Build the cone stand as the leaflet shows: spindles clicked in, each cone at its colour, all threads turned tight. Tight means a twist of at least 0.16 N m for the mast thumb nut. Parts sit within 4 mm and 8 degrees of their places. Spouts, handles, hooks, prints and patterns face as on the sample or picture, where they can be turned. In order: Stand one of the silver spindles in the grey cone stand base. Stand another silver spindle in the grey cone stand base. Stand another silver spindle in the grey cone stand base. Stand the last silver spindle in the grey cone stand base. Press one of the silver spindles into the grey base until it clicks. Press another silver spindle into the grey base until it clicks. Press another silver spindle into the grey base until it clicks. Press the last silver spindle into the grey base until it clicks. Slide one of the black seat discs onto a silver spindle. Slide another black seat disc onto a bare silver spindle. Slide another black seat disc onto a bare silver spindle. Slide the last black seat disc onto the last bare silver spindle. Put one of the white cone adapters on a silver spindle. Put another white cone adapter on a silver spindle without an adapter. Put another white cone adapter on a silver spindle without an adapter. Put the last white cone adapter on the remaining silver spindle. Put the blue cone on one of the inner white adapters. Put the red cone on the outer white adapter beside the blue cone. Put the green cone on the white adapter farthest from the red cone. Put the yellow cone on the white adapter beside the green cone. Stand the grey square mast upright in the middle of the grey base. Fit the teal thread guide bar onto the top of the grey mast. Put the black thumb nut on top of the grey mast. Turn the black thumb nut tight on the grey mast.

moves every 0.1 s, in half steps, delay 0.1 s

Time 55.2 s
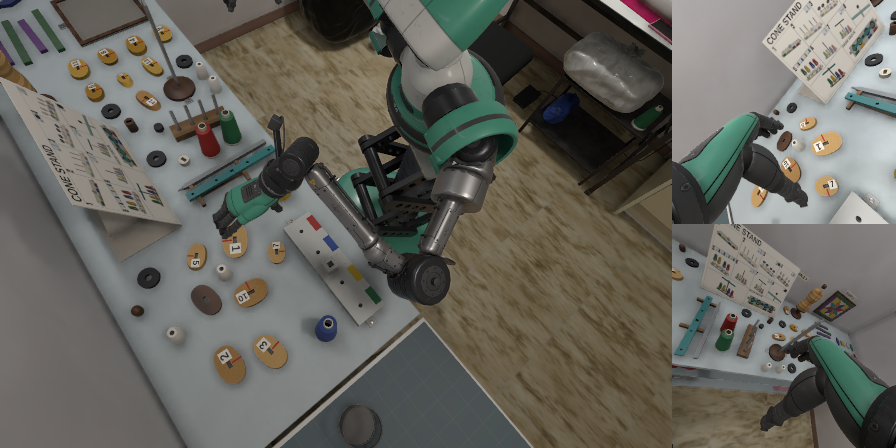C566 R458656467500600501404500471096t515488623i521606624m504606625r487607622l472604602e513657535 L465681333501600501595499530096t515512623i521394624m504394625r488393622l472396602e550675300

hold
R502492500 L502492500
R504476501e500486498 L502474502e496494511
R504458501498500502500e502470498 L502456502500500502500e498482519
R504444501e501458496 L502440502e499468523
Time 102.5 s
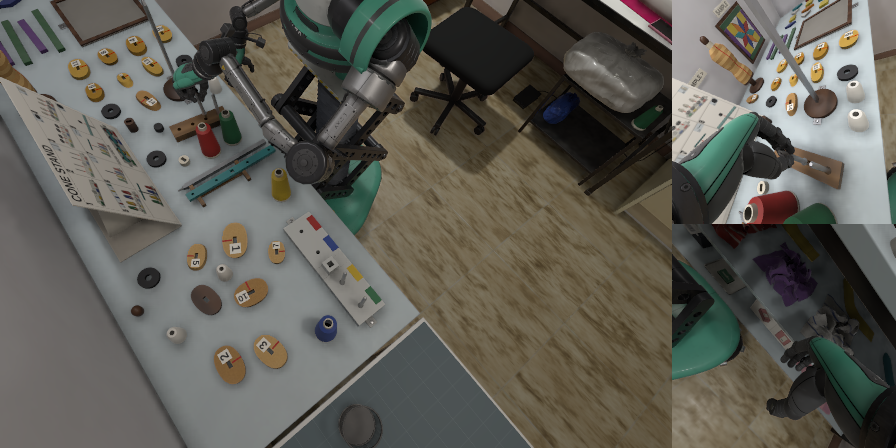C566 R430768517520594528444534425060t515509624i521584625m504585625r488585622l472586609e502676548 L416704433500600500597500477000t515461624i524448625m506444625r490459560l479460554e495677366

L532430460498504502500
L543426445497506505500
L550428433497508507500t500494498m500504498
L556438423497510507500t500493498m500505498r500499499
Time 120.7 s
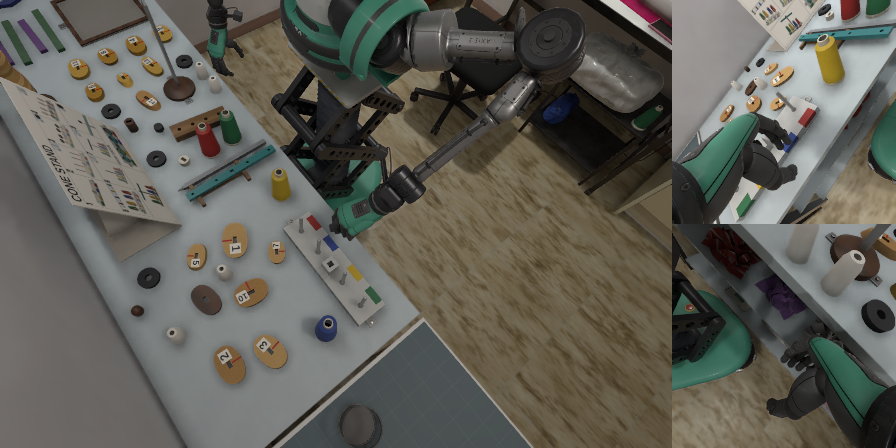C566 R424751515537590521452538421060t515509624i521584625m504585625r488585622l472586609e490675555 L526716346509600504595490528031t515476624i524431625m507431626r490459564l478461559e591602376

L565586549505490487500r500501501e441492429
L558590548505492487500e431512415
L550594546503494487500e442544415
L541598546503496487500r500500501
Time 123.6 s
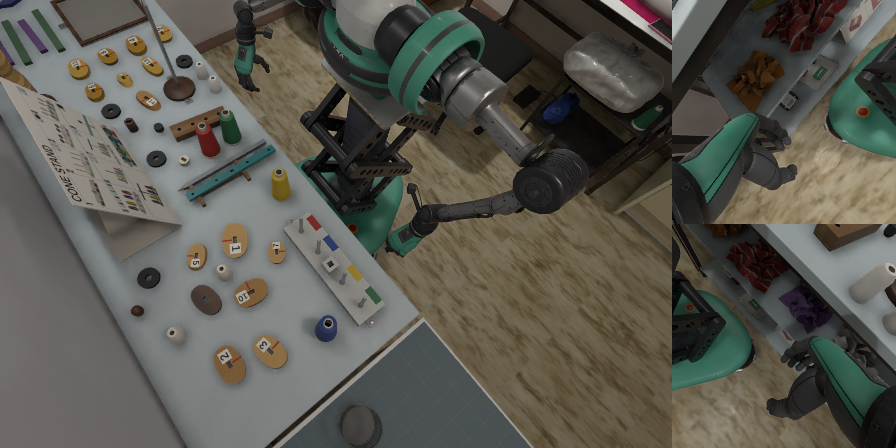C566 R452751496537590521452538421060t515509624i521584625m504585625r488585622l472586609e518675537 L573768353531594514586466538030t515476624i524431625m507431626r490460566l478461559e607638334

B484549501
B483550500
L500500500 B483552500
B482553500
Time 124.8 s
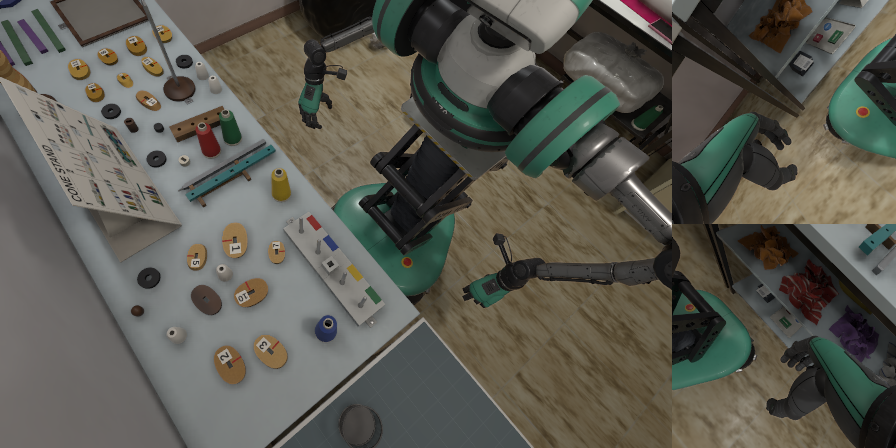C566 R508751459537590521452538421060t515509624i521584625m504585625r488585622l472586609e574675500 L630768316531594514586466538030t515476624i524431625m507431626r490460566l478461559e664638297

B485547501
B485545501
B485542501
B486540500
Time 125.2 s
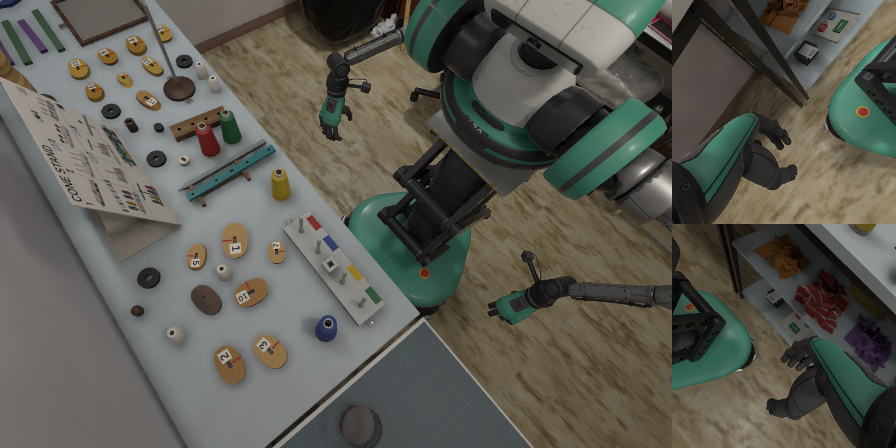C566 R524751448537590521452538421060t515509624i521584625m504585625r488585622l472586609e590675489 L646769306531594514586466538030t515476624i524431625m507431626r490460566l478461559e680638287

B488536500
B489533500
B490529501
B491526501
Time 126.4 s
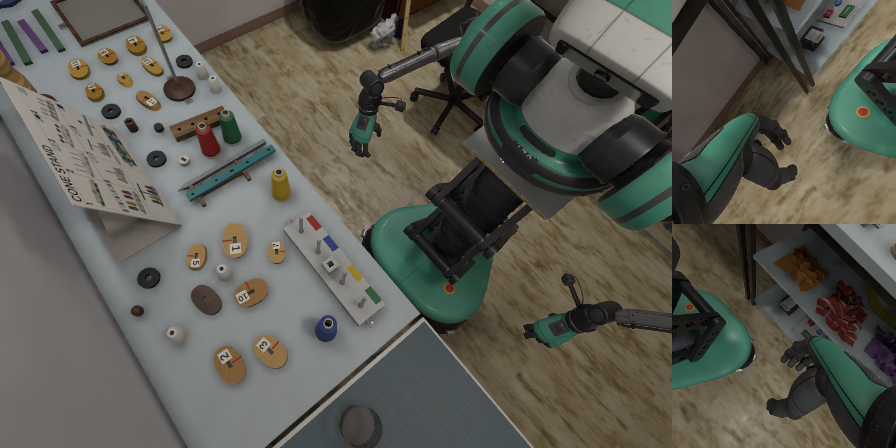C566 R544751435537590521452538421060t515509624i521584625m504585625r488585622l472586609e609675477 L666768293531594514586466538030t515476624i524431625m507431626r490460566l478461559e700638274

hold
R499496496
R487488480498502502500
R473476461499504504500
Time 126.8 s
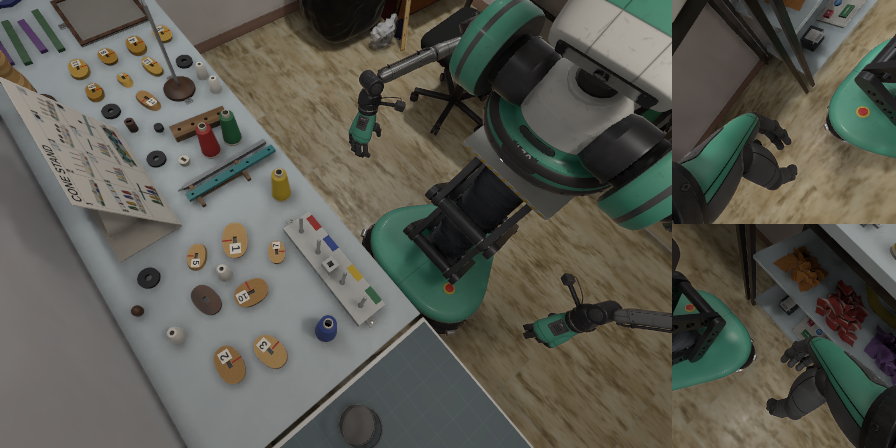C566 R543750434537591521452538421060t515509624i521584625m504585625r488585622l472586609e609675477 L666768293531594514586466538030t515476624i524431625m507431626r490460566l478461559e700638274

R456464444499508506500
R446456434498510509500
R438448428496514509500
R436440426498516509500
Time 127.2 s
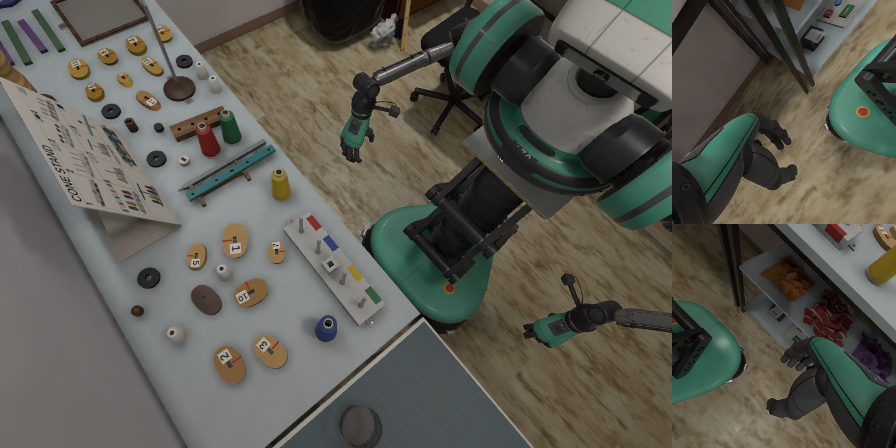C566 R533742421533593517445534424060t515509624i521584625m504585625r488585622l472586609e601681475 L666768293531594514586466538030t515476624i524431625m507431626r490460566l478461559e700638274

R440436426498520511500
R446432424499524513500
R452430425499528513500
R457426422501530512500
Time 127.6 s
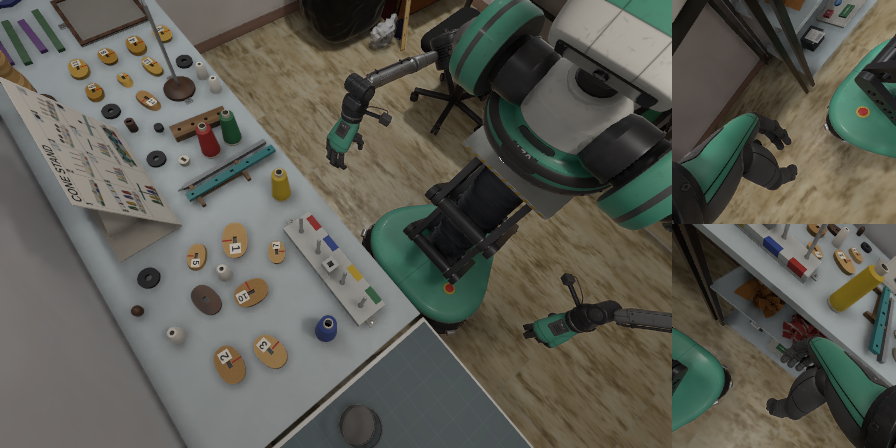C566 R522728406528595511431528434060t515509624i521584625m504585625r488585622l472586609e588688471 L666768293531594514586466538030t515476624i524431625m507431626r490460566l478461559e700638274

R463426418501534512500
R466428415501536514500
R468430415502534516500e415526442
R468432413503532520500e409522433
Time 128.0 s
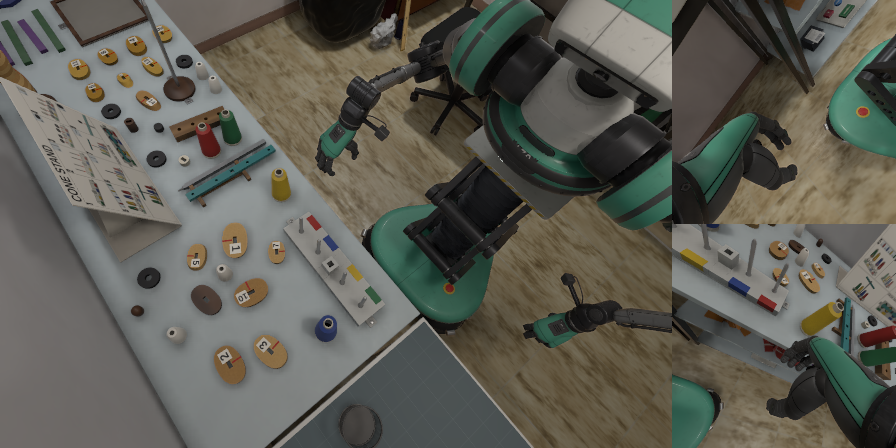C566 R515714389521598506415521452060t515509624i521584625m504585625r488585622l472586609e571693461 L666768293531594514586466538030t515476624i524431625m507431626r490460566l478461559e700638274

R465440410500530525500
R462448406498526529500
R458462407497520533500
R457474409494514536500
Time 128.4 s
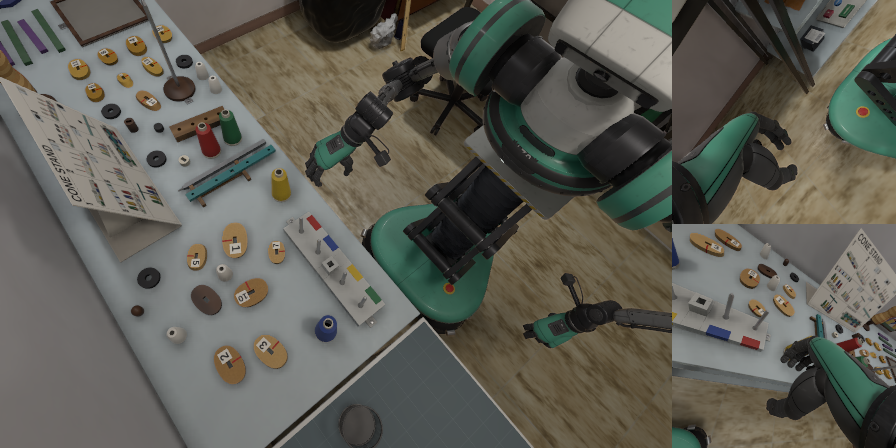C566 R507703370502600503405503469060t515509624i521584625m504585625r488585622l472586609e555695446 L666768293531594514586466538030t515476624i524431625m507431626r490460566l478461559e700638274

R456490416492510537500
R455496422491506539500
R455502428489506540500
R456502432486506538500
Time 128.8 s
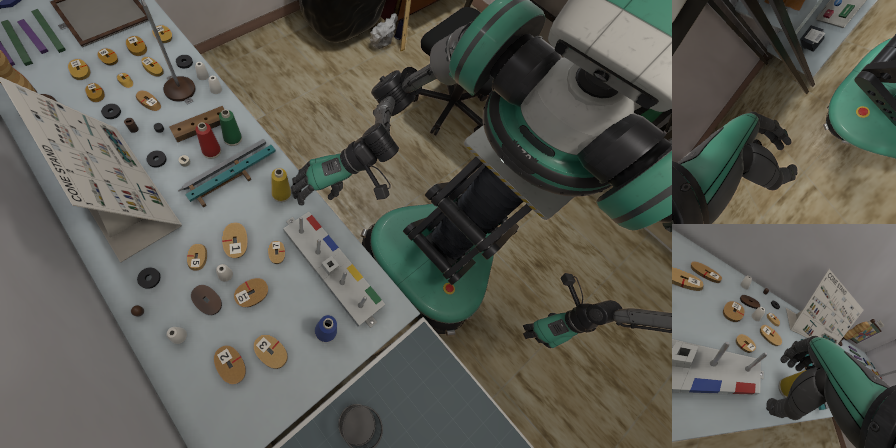C566 R497701354476597498406476476060t515509624i521584625m504585625r488585622l472586609e550696436 L666768293531594514586466538030t515476624i524431625m507431626r490460566l478461559e700638274

R459500440487506532500
R466494448490508527500
R477494462492508520500
R485492473495506513500
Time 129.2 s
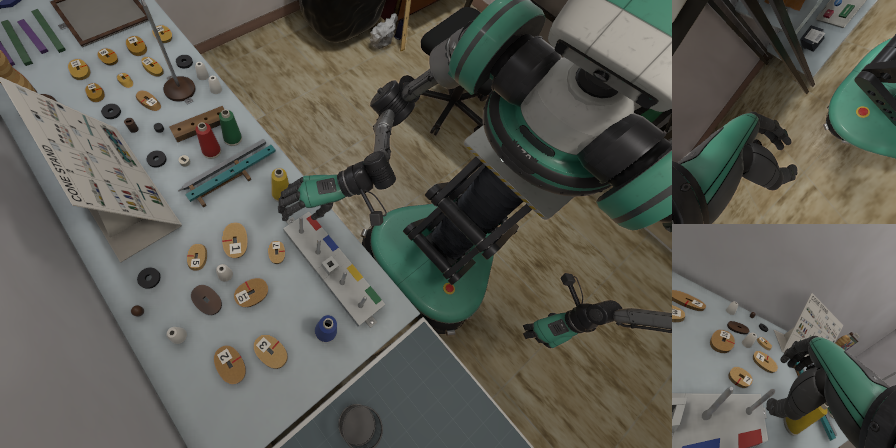C566 R489700343458590493411457483060t515509624i521584625m504585625r488585622l472586609e550698428 L666768293531594514586466538030t515476624i524431625m507431626r490460566l478461559e700638274

R491496486497504507500
R494496493
hold
R500498498498500502500
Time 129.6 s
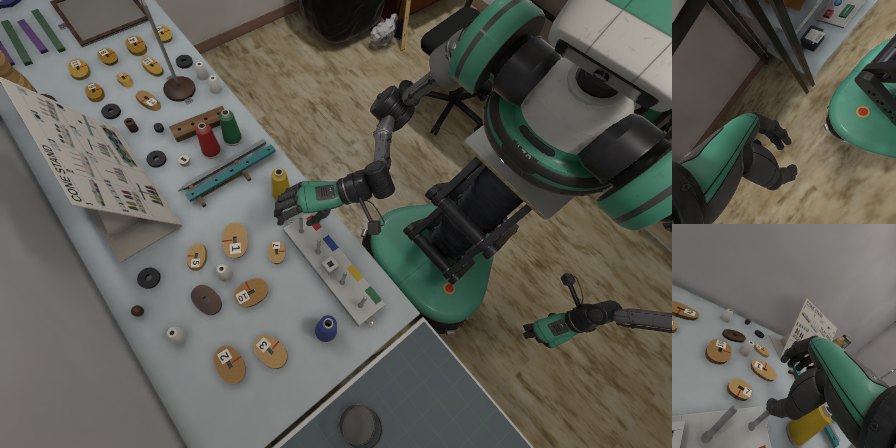C566 R488699340455589493412454486060t515509624i521584625m504585625r488585622l472586609e550698426 L666768293531594514586466538030t515476624i524431625m507431626r490460566l478461559e700638274

hold
R500498498
R500498498500502500500
R497498497
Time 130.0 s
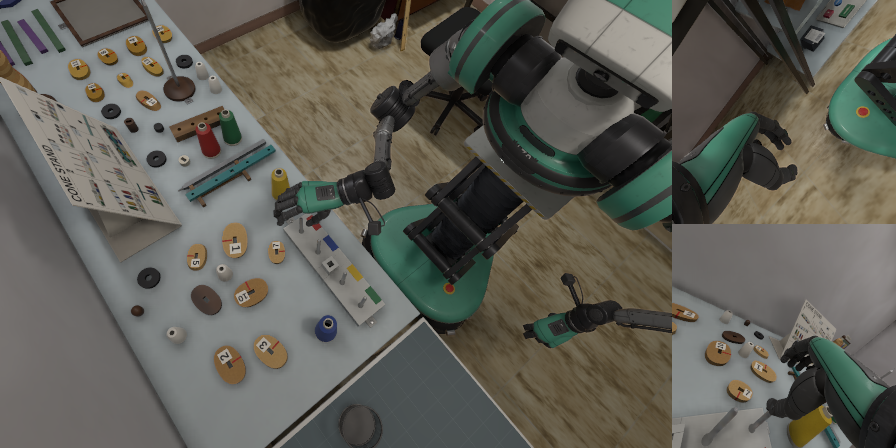C566 R487699340454588493413453486060t515509624i521584625m504585625r488585622l472586609e550698425 L666768293531594514586466538030t515476624i524431625m507431626r490460566l478461559e700638274

Re494496499
hold
hold
hold
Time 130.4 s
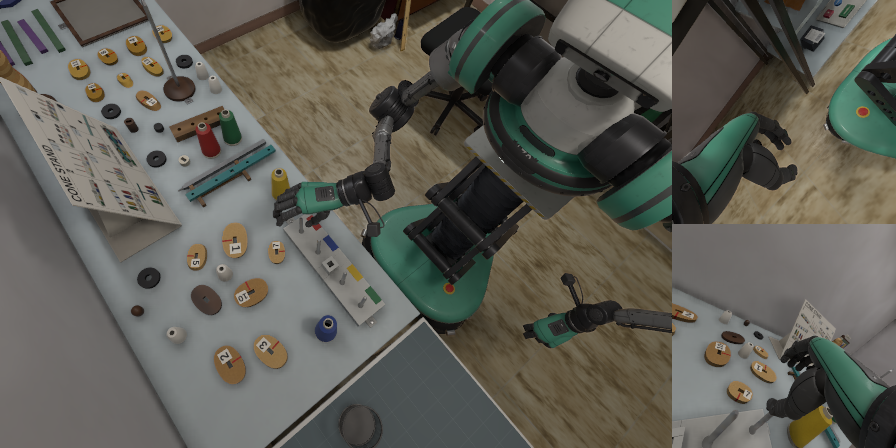C566 R487699340454588493413453487060t515509624i521584625m504585625r488585622l472586609e549697425 L666768293531594514586466538030t515476624i524431625m507431626r490460566l478461559e700638274

hold
Rt505502501i500504500m500501500
Rt530519499i501519497m500512501r500504500l500501500
Rt551543486i503538488m500536498r499515499l498508498
Rt550564468i505548477m500550490r497536493l493519492
Rt520572455i505539476m500549481r495552479l491527484
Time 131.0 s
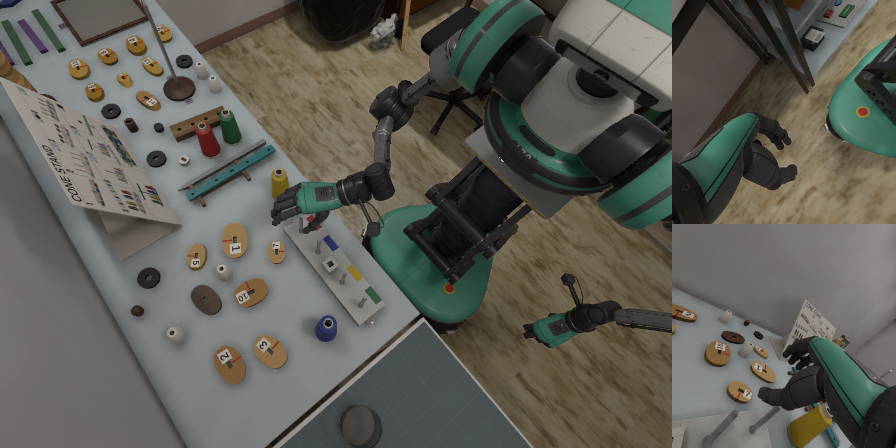C566 R487699340454588493413453487060t556535620i523612620m504608626r487594622l471591608e549697425 L666768293531594514586466538030t515476624i524431625m507431626r490460566l478461559e700638274

Rt490559459m500534479r496542478l491525482
Rt484532477i501509491l494519483
Rt491511492m500508492r499508492
Rt494503500l499504495
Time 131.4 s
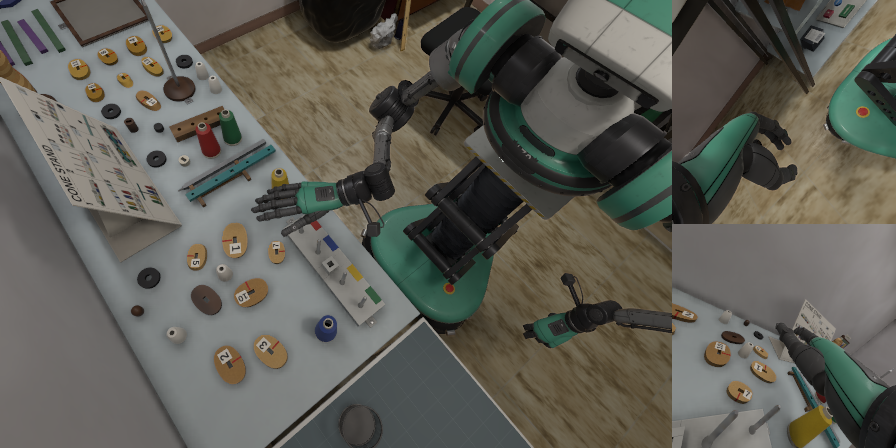C566 R487699340454588493413453487030t560602575i527642598m504651604r483643600l461621588e549697425 L666768293531594514586466538030t515476624i524431625m507431626r490460566l478461559e700638274

R498512502
R495534505t495502500
R490558510
R488574511
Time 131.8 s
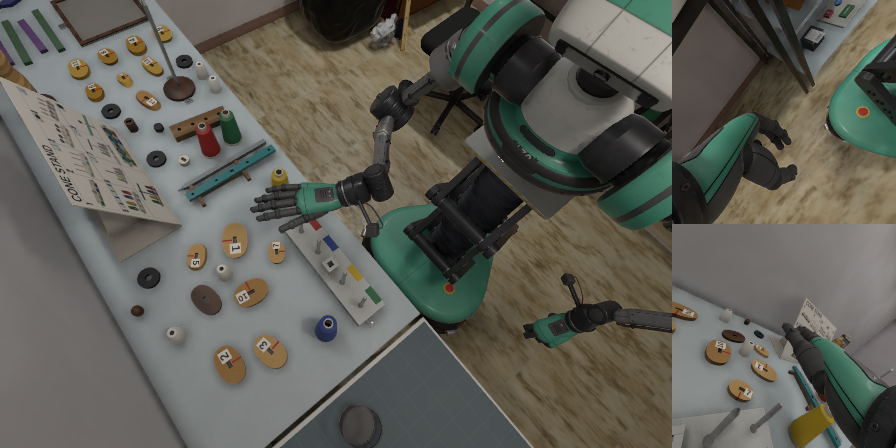C566 R486703340454588493413453487029t556604575i527643597m504653602r482645598l460623585e550698427 L666768293531594514586466538030t515476624i524431625m507431626r490460566l478461559e700638274

R486578511
R488578511e511504520
R490566510498500502500e507502515
R493552506e506502509
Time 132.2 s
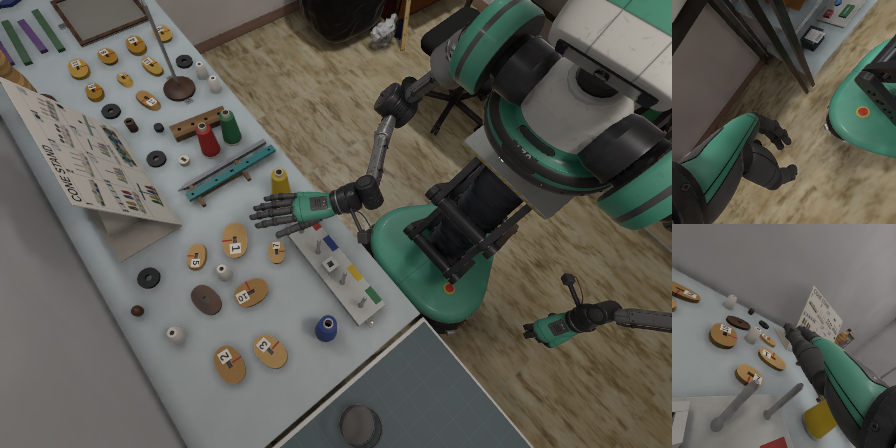C566 R484719343454588493413453486029t555604574i527643597m504653602r482645598l460623585e553699431 L666768293531594514586466538030t515476624i524431625m507431626r490460566l478461559e700638274

R497538503
R500528502
R502522500
R500518500
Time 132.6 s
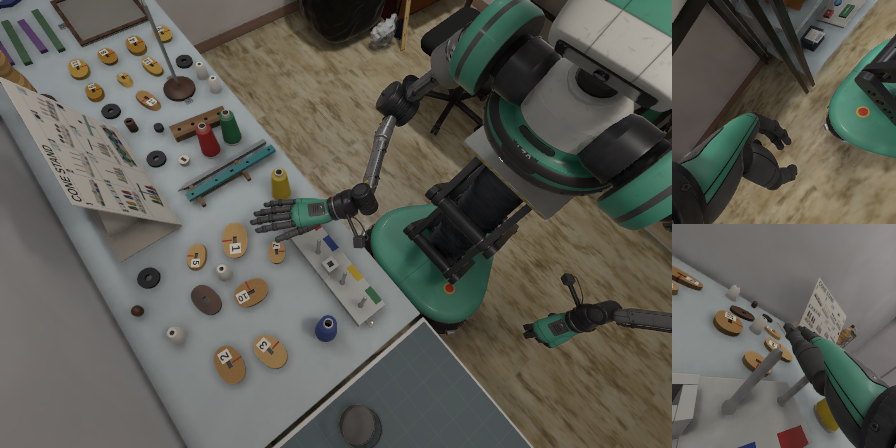C566 R483726343453588493413452487029t555604574i527643597m504653602r482645598l460623585e554700432 L666768293531594514586466538030t515476624i524431625m507431626r490460566l478461559e700638274

R500520500
R500526502
R500528500
R502526500502500500500
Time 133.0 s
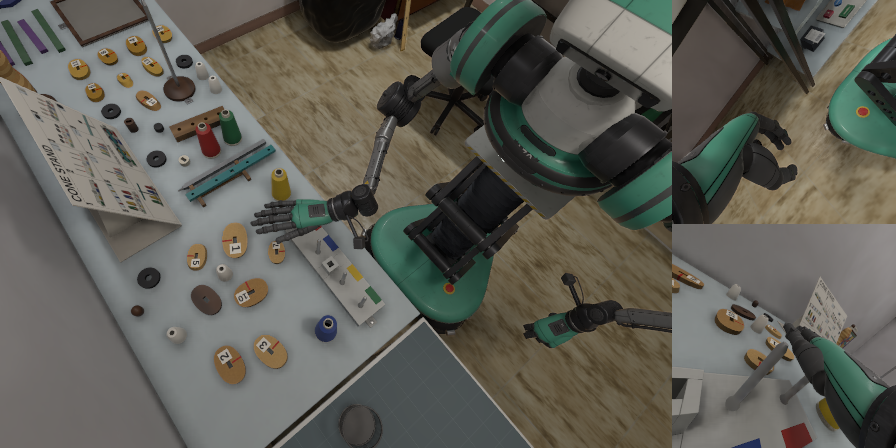C566 R483727343453588492413453487029t555604574i527643597m504653602r482645598l460623585e554700431 L666768293531594514586466538030t515476624i524431625m507431626r490460566l478461559e700638274

hold
hold
R502500500
R505474497
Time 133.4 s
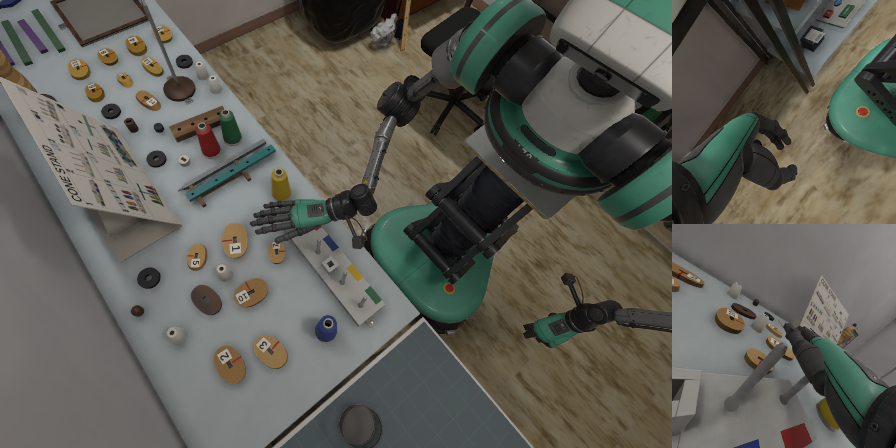C566 R483727343454589492412454487029t555604574i527643597m504653602r482645598l460623585e554700431 L666769293531594514586466538030t515476624i524431625m507431626r490460566l478461559e700638274

R517458478
R533454457e500504463
R548478442e505508450
R549500437
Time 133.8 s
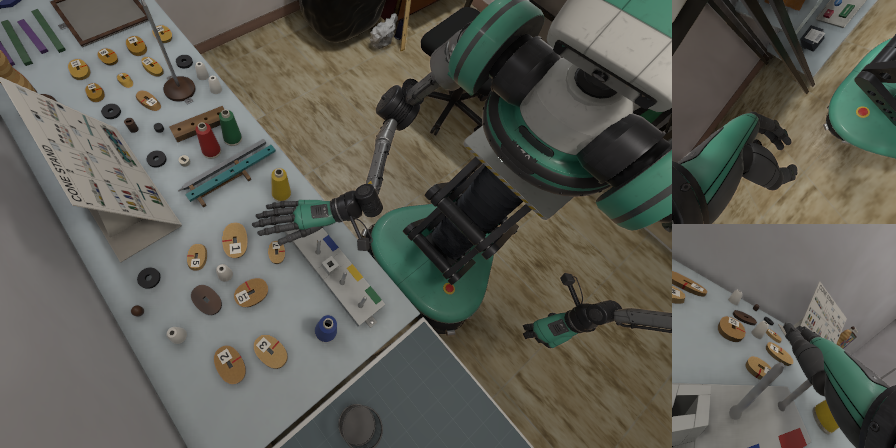C566 R487720338454588493413453487029t555604574i527643597m504653602r482645598l460623585e554701425 L666768293531594514586466538030t515476624i524431625m507431626r490460566l478461559e700638274

R538520450
R522526470
R510528490
R505528497
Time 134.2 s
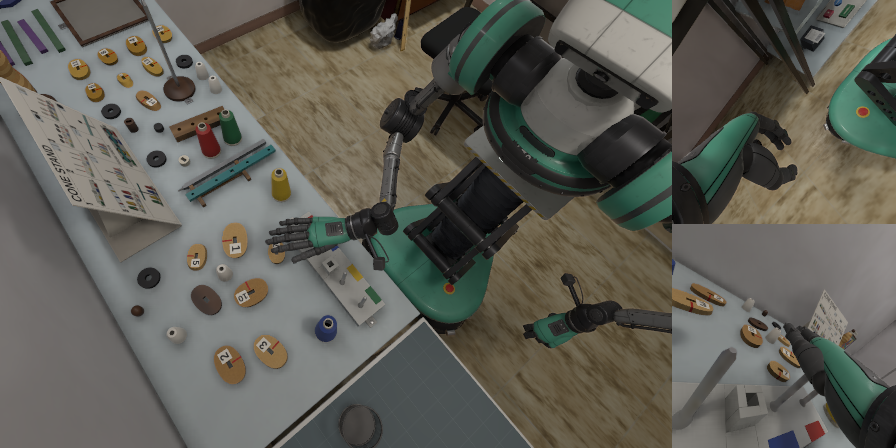C566 R494724329453588493413453487029t555604574i527643597m504653602r482645598l460623585e557702419 L666768293531594514586466538030t515476624i524431625m507431626r490460566l478461559e700638274

R500524500
R500522500
R500524502
R500530502
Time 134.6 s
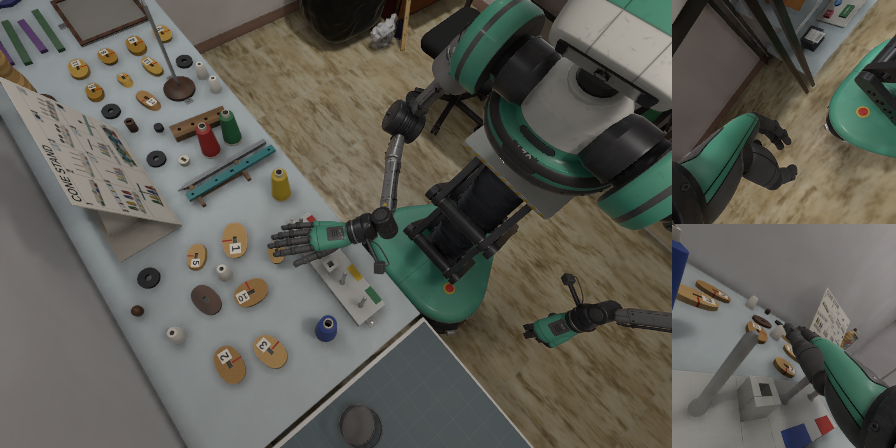C566 R494727329453588493413452487029t555604574i527643597m504653602r482645598l460623585e558702419 L666768293531594514586466538030t515476624i524431625m507431626r490460566l478461559e700638274

hold
hold
R500528502
hold
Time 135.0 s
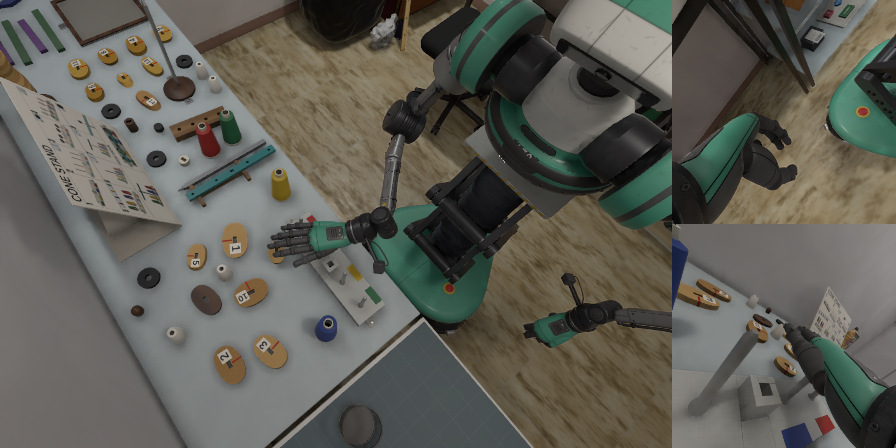C566 R494727329454589493412454487029t555604574i527643597m504653602r482645598l460623585e558703419 L666769293531594514586466538030t515476624i524431625m507431626r490460566l478461559e700638274

hold
R500502502
R504478499
R514464482e496498484
R530458462e500498465
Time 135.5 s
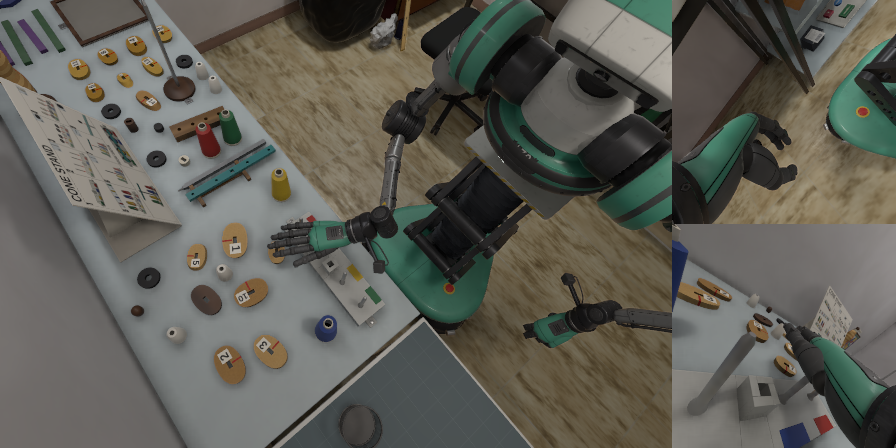C566 R495725328455589493412454486029t555604574i527643597m504653602r482645598l460623585e558703418 L666769293531594514586466538030t515476624i524431625m507431626r490460566l478461559e700638274

R547470444e508498447
R552484433e503494440
R552500431e497488441
R547514438e502492446
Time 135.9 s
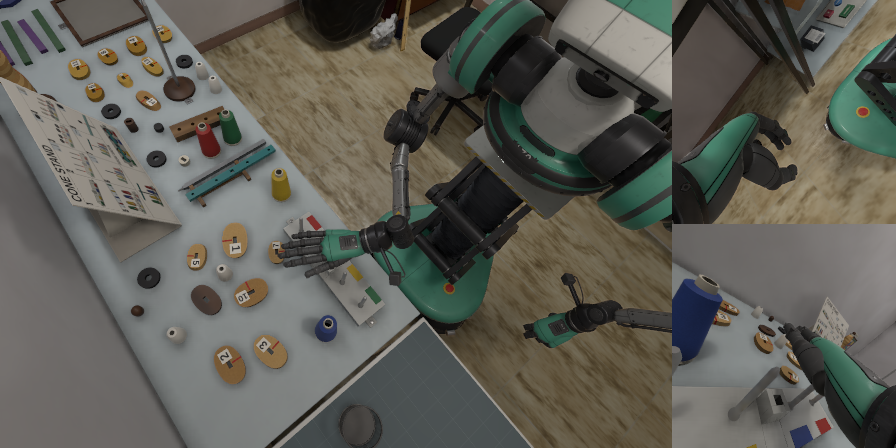C566 R504720317453588493413453487029t555604574i527643597m504653602r482645598l460623585e558701407 L666768293531594514586466538030t515476624i524431625m507431626r490460566l478461559e700638274

R533522457e510496463
R520528479
R506526492
R502526500
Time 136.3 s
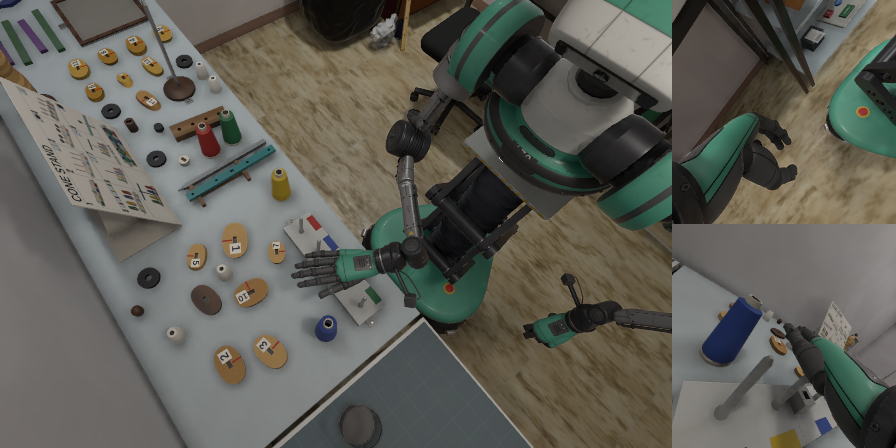C566 R510724309453588493413453487029t555604574i527643597m504653602r482645598l460623585e560701401 L666768293531594514586466538030t515476624i524431625m507431626r490460566l478461559e700638274

R500522500
R500522500
R500524502
R500528502
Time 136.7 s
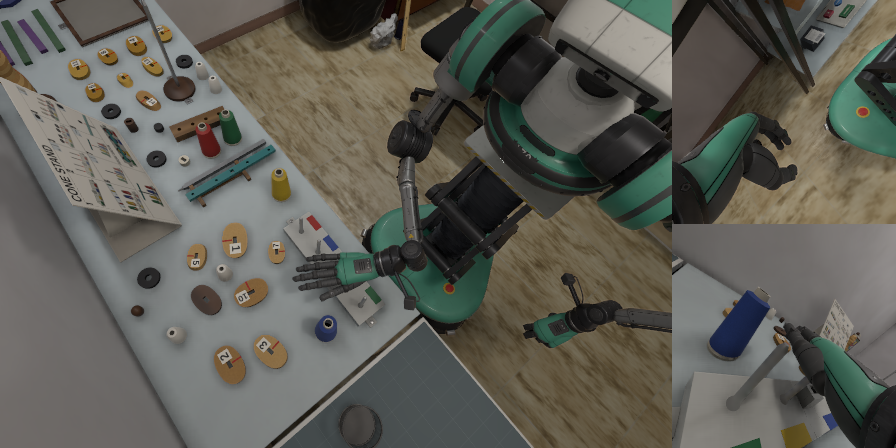C566 R510727309453588493413453487029t555604574i527643597m504653602r482645598l460623585e560701401 L666768293531594514586466538030t515476624i524431625m507431626r490460566l478461559e700638274

R503530503
hold
hold
hold
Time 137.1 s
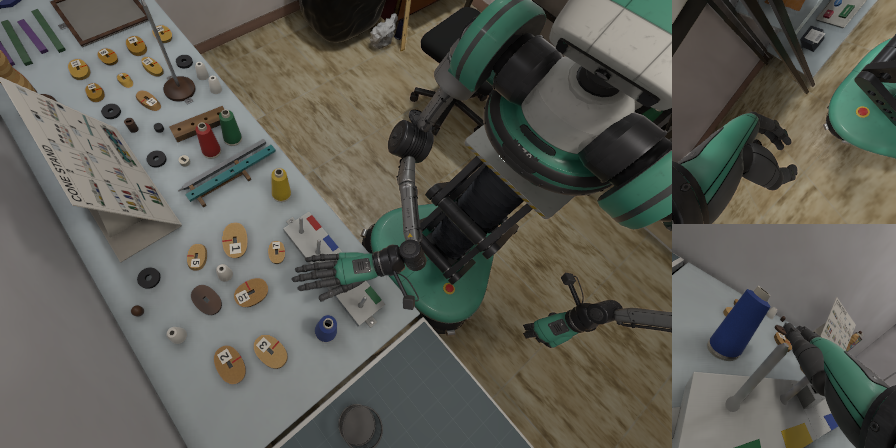C566 R510727309455589492412454487029t555604574i527643597m504653602r482645598l460623585e561701401 L666768293531594514586466538030t515476624i524431625m507431626r490460566l478461559e700638274

R501504504
R502482502
R511464487
R524456470
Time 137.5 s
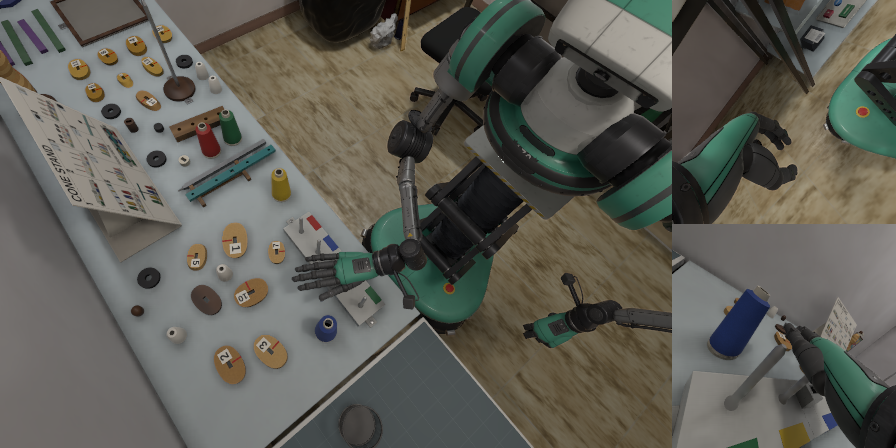C566 R510725309455589493412455486029t555604574i527643597m504653602r482645598l460623585e561701400 L666769293531594514586466538030t515476624i524431625m507431626r490460566l478461559e700638274

R539468454
R547488444e514484445
R543506445e505482450
R533516456e495480460
